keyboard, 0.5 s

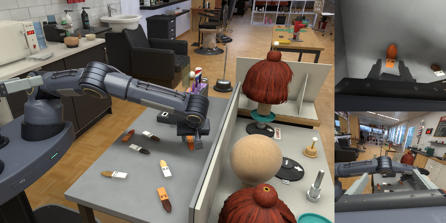R -327 201 524, 62 7 78, 77 -24 -59, 110. L 79 536 777, -1 85 53, -100 -1 -1, 42. Base. Camera 559, -1 48 88, 100 2 0

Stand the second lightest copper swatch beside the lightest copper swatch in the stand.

L> f4 x40
